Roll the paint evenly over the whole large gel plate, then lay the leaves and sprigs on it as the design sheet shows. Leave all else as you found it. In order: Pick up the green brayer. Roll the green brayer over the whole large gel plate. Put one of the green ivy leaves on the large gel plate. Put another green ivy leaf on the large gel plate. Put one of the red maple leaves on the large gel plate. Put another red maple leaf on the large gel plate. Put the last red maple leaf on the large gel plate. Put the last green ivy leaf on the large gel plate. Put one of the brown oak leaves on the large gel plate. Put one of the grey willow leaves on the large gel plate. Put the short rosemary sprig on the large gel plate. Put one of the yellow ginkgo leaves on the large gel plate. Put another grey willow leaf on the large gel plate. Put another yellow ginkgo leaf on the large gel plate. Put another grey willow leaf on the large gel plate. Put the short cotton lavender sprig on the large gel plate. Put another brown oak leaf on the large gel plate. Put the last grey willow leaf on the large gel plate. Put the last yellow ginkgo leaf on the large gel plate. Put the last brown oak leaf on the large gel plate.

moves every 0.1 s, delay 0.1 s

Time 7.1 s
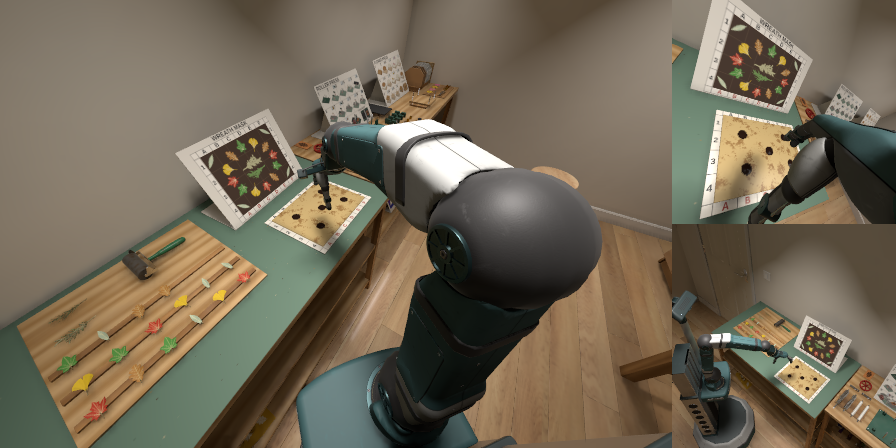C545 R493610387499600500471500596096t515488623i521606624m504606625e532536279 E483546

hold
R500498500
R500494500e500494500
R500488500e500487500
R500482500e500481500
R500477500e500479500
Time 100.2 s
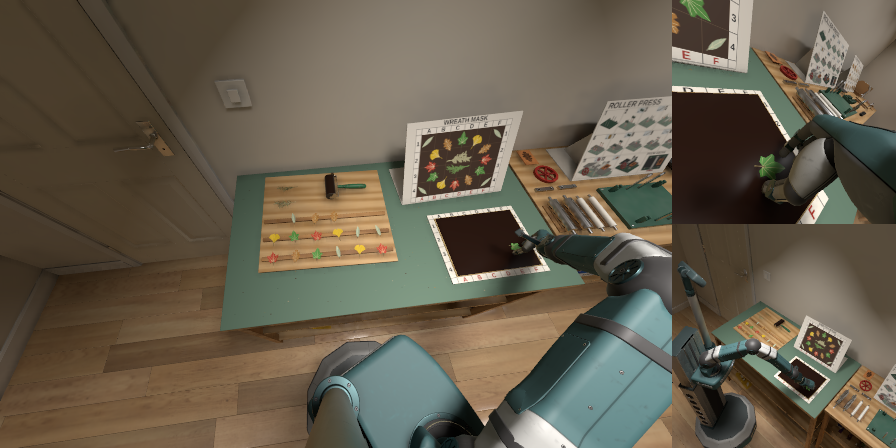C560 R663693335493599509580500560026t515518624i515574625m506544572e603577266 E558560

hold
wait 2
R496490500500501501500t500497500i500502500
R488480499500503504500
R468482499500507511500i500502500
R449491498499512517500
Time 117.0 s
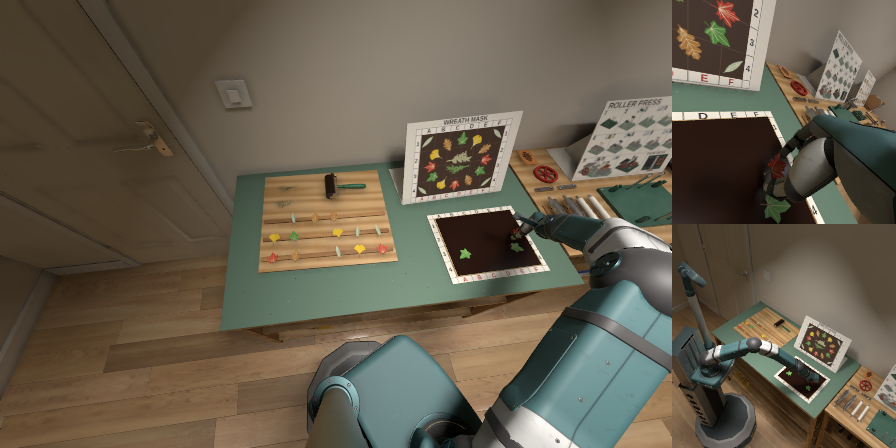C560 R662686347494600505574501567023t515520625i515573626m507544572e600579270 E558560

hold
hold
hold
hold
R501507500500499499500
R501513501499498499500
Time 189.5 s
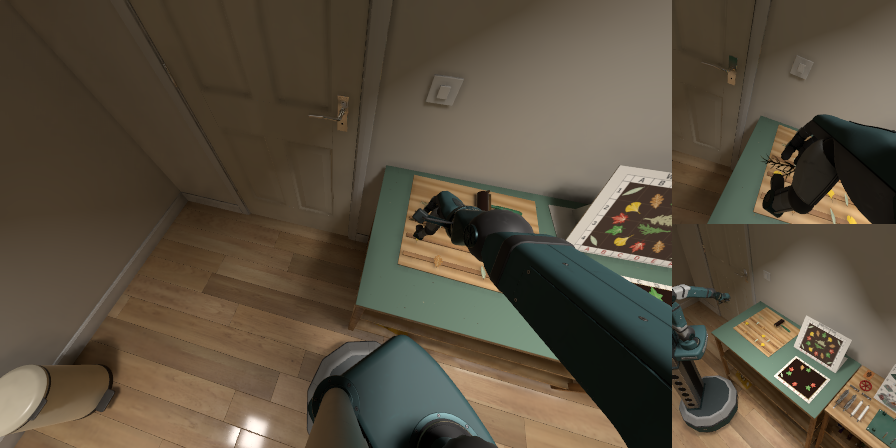C560 R551622320471594516548500588016t516521607i518560608m506544568e549531208 E558560

B496500434
B495500428
B495500424
R501500499500501500500 B496500420
B496500418
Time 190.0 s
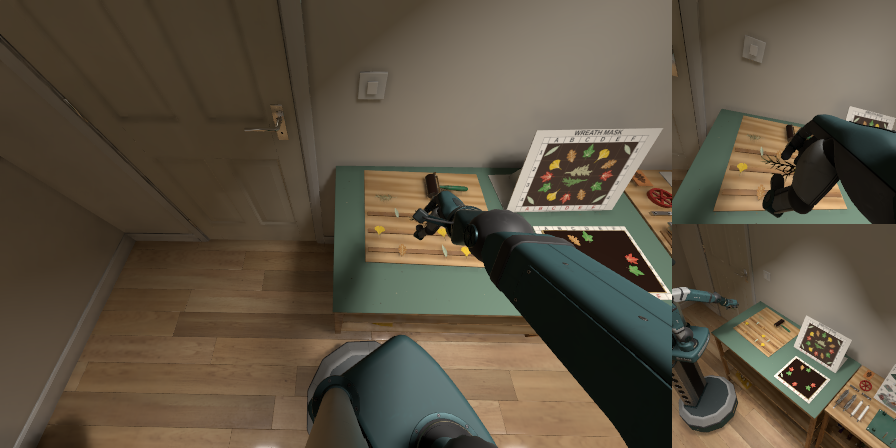C560 R551622320471594516548500588016t516521607i518560608m506544568e549531208 E558560

R501500500500500500500 B495500416
B495500417
B495500420
B495500424
B495500429
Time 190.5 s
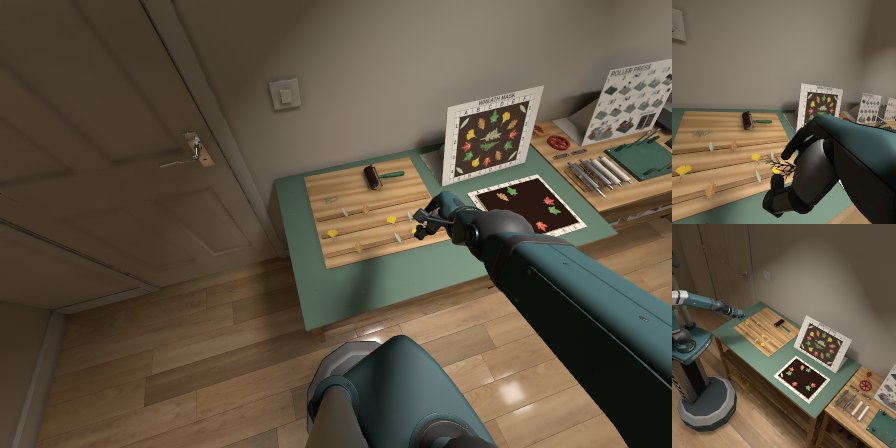C560 R551622320471594516548500588016t516521607i518560608m506544568e549531208 E558560

B496500434
B497500442
R500500500 B497500451
B497500461
R499499500 B498500470
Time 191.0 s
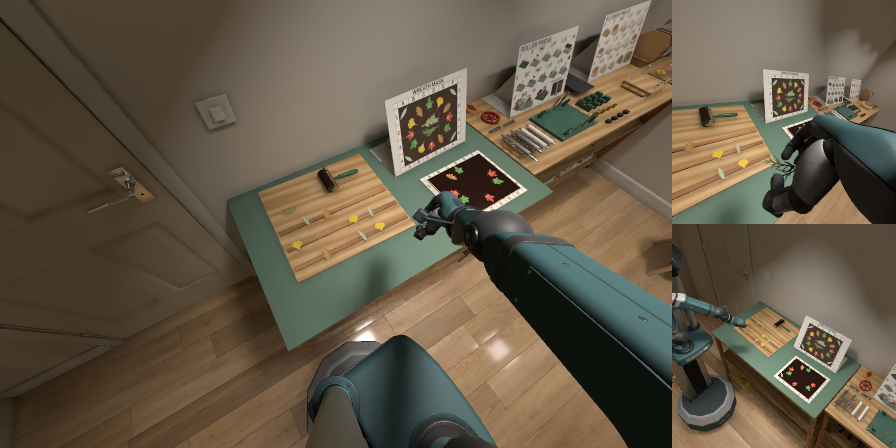C560 R551622320471594516548500588016t516521607i518560608m506544568e549531208 E558560

B499500481
B500500492
R499500500
hold
hold
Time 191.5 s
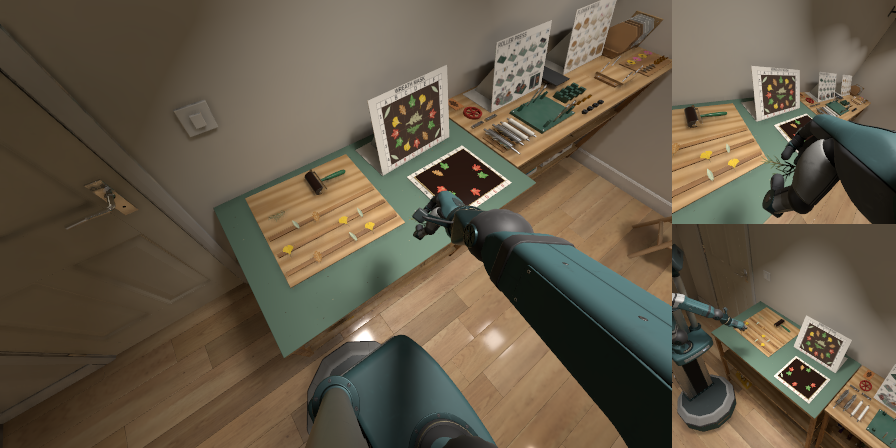C560 R551622320471594516548500588016t516521607i518560608m506544568e549531208 E558560

hold
B501500500
B505500500
B512500500
B519500501
B525500501
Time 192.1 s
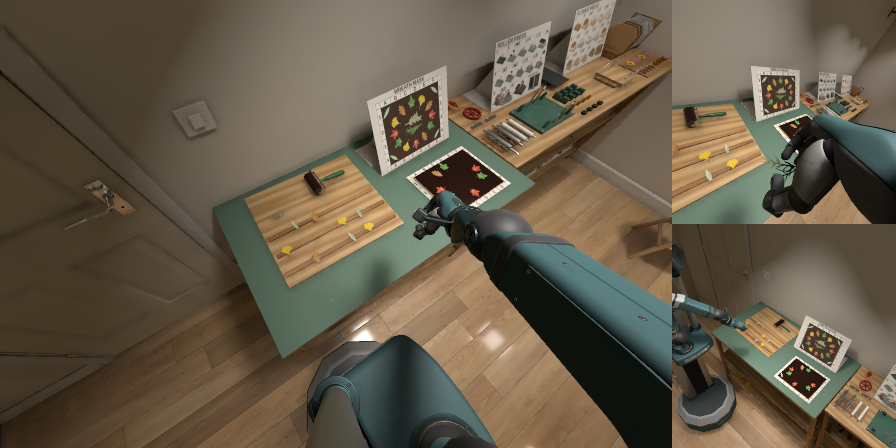C560 R551622320471594516548500588016t516521607i518560608m506544568e549531208 E558560

B531500502
B537500502
B543500502
B549500502
B554500502
